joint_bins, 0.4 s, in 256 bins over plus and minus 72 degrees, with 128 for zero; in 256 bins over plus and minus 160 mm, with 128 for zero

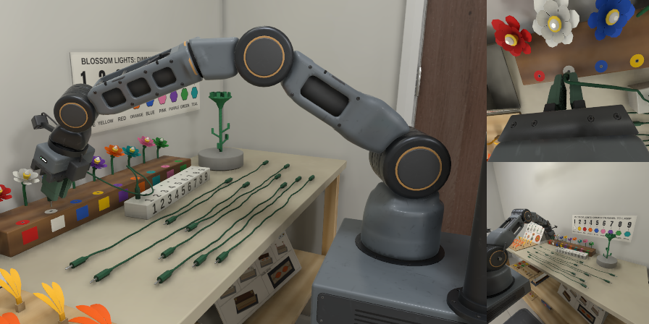R joints -20 49 63 -16 44 33, 696 197 99, 46 -3 -89, -7 -100 0, 10. Torso joints 391. Base. Camera 51 790 366, 37 -89 -25, -92 -38 0

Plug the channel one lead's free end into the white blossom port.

128 129 129 128 126 128 0 128 128 128 128
